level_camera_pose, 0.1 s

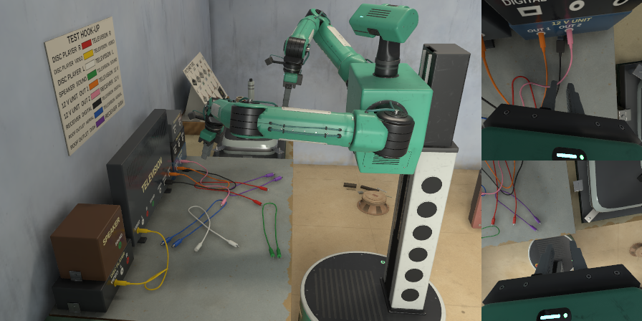R 162 540 1592, -15 99 0, 11 1 99, 30. L -151 726 1524, -27 95 12, 41 0 91, 19. Base. Camera 809, -1 44 90, 100 2 0
R541635648485599500511501599030 L462681631473595512541500591019 B500500500

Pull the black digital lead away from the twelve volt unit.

R540635648 L468685628482598511552500586019
